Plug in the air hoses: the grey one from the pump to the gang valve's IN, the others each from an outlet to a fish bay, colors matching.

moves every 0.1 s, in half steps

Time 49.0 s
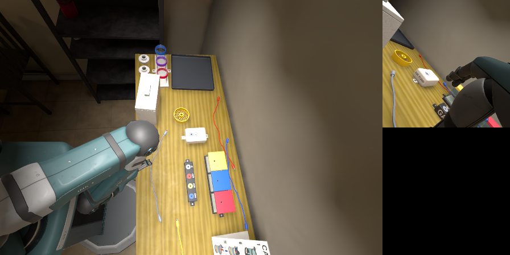C565 R473713287535588532572453551096t515488623i521606624m504606625e485617291

hold
R506498502
R514494509
R527488519500500504500
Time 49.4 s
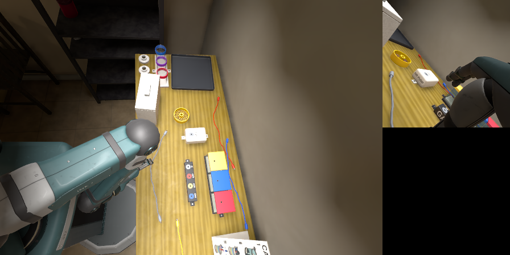C565 R475712288535588531572453551096t515488623i521606624m504606625e486615291

R545480532498502506500
R560472543498502506500
R572466549498502508500
R578462552498504510500
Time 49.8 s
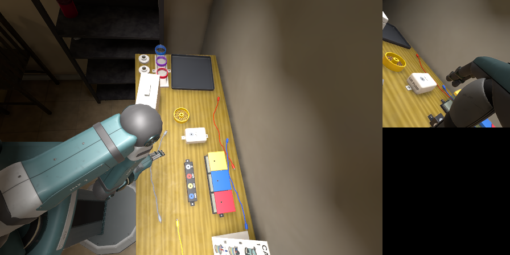C565 R488707298531591529576458550096t515488623i521606624m504606625e488597292

R580458550497504512500
R580450546495506514500
R580444538495508516500
R577438526495510518500
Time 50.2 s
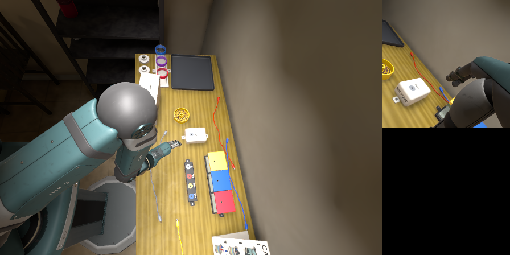C565 R505696307522594525582468547096t515488623i521606624m504606625e485572288

R575430516495512520500
R574426505495514520500
R572424497495516520500
R567420487495516522500
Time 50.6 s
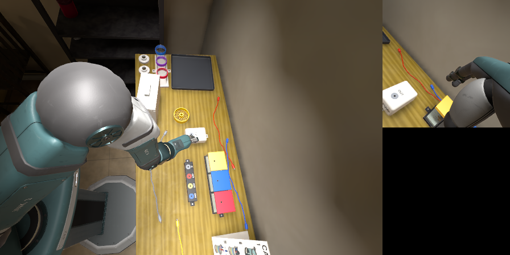C565 R520680308511597520591482538096t515488623i521606624m504606625e479549277

R561418479493518522500
R555416471495518520500
R550418464495518518500
R544416460495518518500
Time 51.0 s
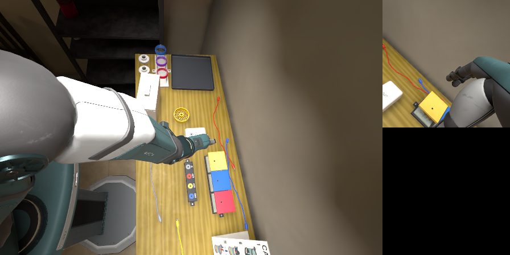C565 R531662302498599516597497526096t515488623i521606624m504606625e470534266

R538416454495518518500
R532416449495518518500
R526414447497518518500
R523414445497518516500
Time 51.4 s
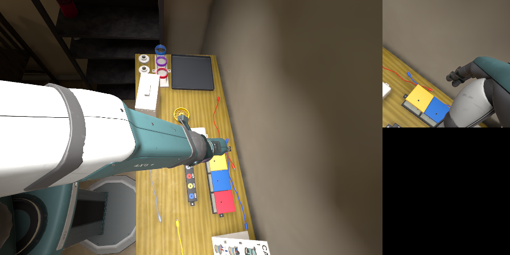C565 R537644292488598514599511512096t515488623i521606624m504606625e461525256

R519416443497518516500
R515424445497518516500
R512432451497516514500
R510448462500512510500
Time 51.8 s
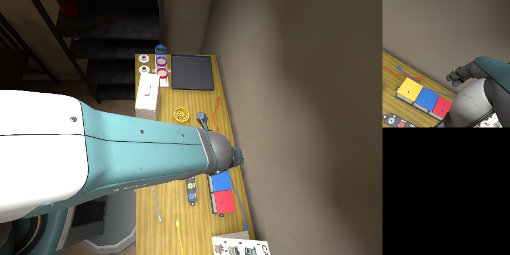C565 R540628281479597515598521500096t515488623i521606624m504606625e454521250

R505466476500508506500
R503484486
R502494494
hold
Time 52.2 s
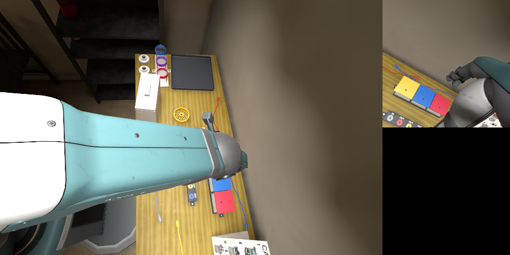C565 R540624279478596516597523497096t515488623i521606624m504606625e452520249

hold
hold
R500504500
R500512500e502512500
R500522500e500522500
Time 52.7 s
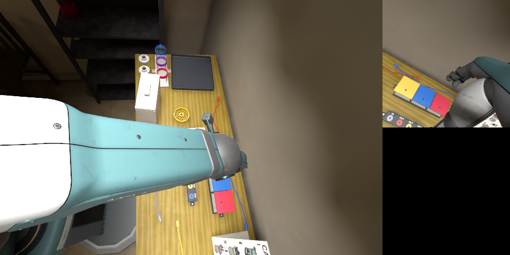C565 R540626279478596516597523498096t515488623i521606624m504606625e452520249

R500530500e500534500
R500538500e500540500
R500548498e504544500
R500552498e506544500
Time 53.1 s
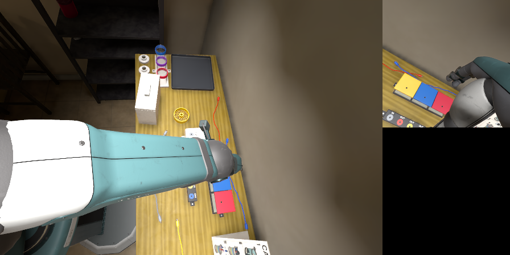C565 R540635279478596516597522498096t515488623i521606624m504606625e452529249

R500548500e504542500
R500544500e502542500
R500542500e500542500
R500538500e498542500
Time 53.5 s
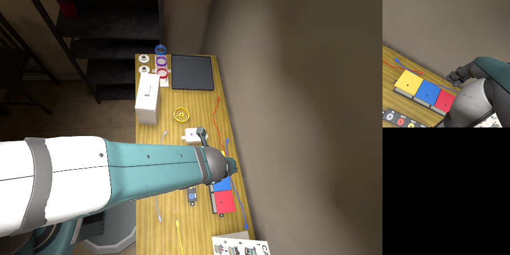C565 R540645279478596516597523498096t515488623i521606624m504606625e453538249

R500538500e498542500
R500542500e500542500
R500540498e500542500
R500542498e500542500
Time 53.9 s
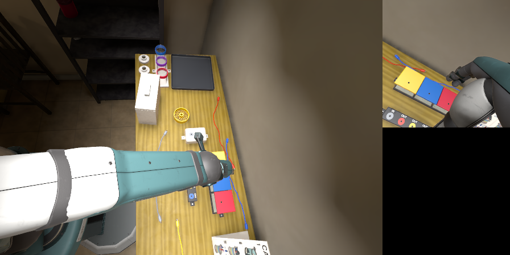C565 R540654279478596516597522497096t515488623i521606624m504606625e453547249

R500542500e500542500
R498544500e502542500
R500538500e500540500
R500538500e500540500
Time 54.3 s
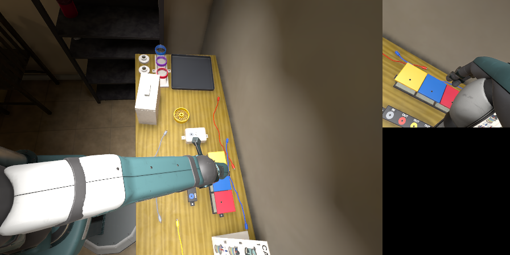C565 R540663279478596516597522498096t515488623i521606624m504606625e453556249

R500540500e500542500
R500542500e500542500
R500540500e500542500
R500540500e500542500
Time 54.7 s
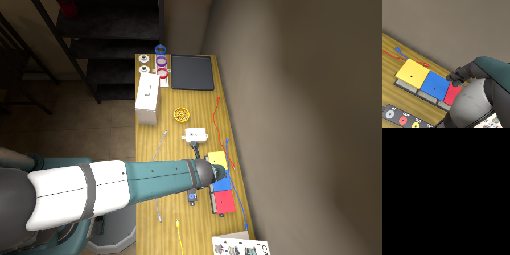C565 R540672279478596516597522498096t515488623i521606624m504606625e453565249

R500540498e500542500
R500536498e498540500
R500524500e494536498
R500514500e496522500
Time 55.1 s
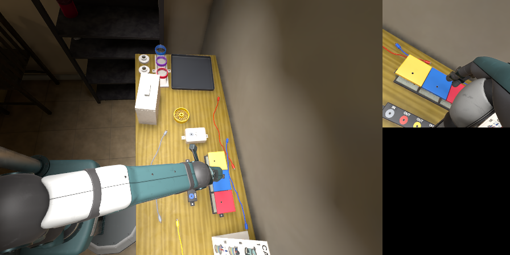C565 R540678279478596516597523498096t515488623i521606624m504606625e452573249

hold
hold
hold
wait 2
Ri499500500m500496500
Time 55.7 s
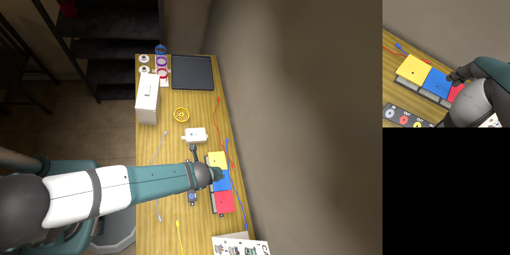C565 R540679279478596516597522498096t515488623i521606624m504606625e452574249

Ri497500500m500476497
Ri496500500m501449480
Ri495500500m502445456
Rm502465456
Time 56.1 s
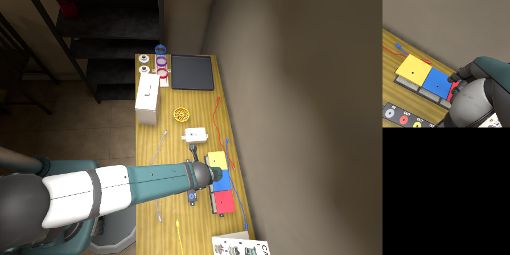C565 R540679279478596516597522498074t515488623i516605624m505549595e452574249

Rm501487473
hold
Rm500499495
hold
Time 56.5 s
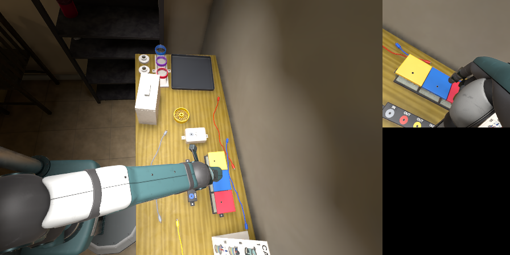C565 R540679279478596516597522498072t515488623i515605624m506544576e452574249

B500500501
B500500505
B500500511
B500500519
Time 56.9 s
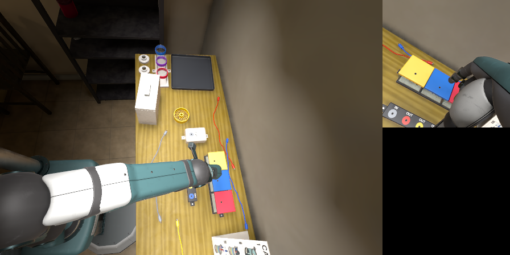C565 R540679282478596515597522500072t515488623i515605624m506544575e452574249

B500500527
R498500502 B500500534
B500500540
B500500546
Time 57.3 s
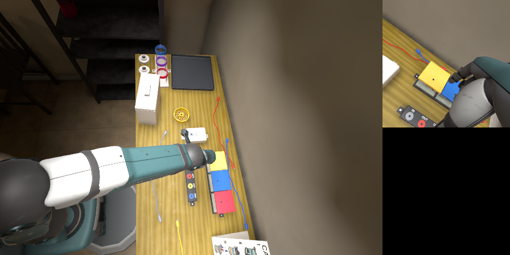C565 R534679296476596513597523510072t515488623i515605624m506544575e451574254

B500500553
B500500558
B500500563
R499500502 B500500568
